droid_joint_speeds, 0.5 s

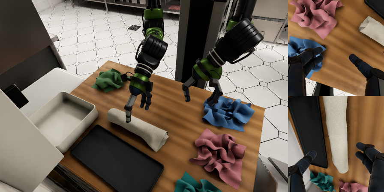R joints -28 16 95 -30 -58 -147, 645 -1 101, 34 0 -94, -94 3 -34, 91, tips 0 -55 146, 12 53 147, -12 53 147. L joints 5 5 122 39 -98 119, 520 188 136, 21 0 -98, 37 -93 7, 60, tips 0 39 145, 12 -38 147, -12 -38 147. Torso joints 686. Base. Camera 960 251 600, -57 -39 -72, -50 87 -7

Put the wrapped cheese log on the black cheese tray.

[0.01, 0.00, -0.22, -0.05, 0.20, 0.10, 0.36, 0.000, 0.013, 0.000, 0.000, -0.011, 0.000, 0.000, -0.012, 0.000, 0.00, 0.00, 0.00, 0.00, 0.00, 0.00, 0.52, 0.000, 0.000, 0.000, 0.000, 0.000, 0.000, 0.000, 0.000, 0.000, 0.000, 0.000, 0.000, 0.000]
